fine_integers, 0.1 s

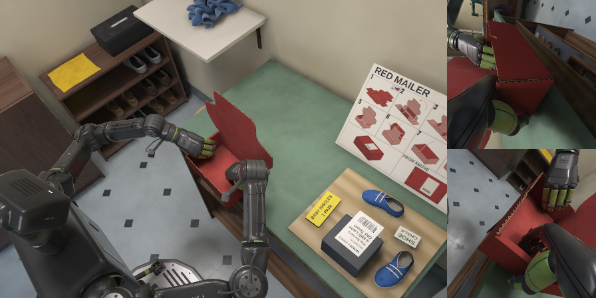R 527 -98 20, 8 -7 -99, 0 100 -7, 52, tips 15 14 124, 21 80 125, 4 81 125, -13 81 121, -27 83 110. L 553 107 25, 65 -3 -76, 5 100 0, 7, tips 15 -36 123, 21 -57 125, 4 -59 125, -13 -57 122, -28 -58 109. Base. Camera 222 -609 1025, 30 54 -79, 74 -66 -17
52715,-9783,2037,31,30578,-1041,5155,1533,1380,12390,2069,8011,12540,381,8058,12515,-1256,8061,12122,-2730,8267,10952,55262,10714,2533,576,24292,-158,691,1521,-3622,12345,2082,-5746,12462,393,-5879,12451,-1299,-5710,12154,-2756,-5754,10925,0,0,0

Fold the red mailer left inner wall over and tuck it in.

52606,-10105,737,19,30600,-1560,5314,1530,1367,12389,2154,8282,12625,385,8064,12517,-1253,8081,12124,-2730,8285,10949,55598,10654,1472,536,23674,-238,0,1594,-4239,12172,2077,-5619,12429,392,-5870,12452,-1265,-5596,12155,-2752,-5724,10919,13,-10,-2
